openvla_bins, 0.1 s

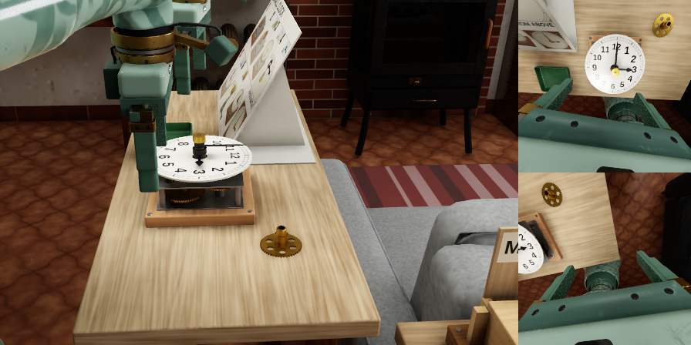R -124 -18 697, -1 89 45, 7 45 -89, 110. L -110 -162 973, -1 87 48, -12 48 -87, 110. Base. Camera 1304, 1 -89 -46

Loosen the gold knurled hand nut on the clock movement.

128 128 128 128 128 128 255 131 138 126 127 130 130 255 128 128 128
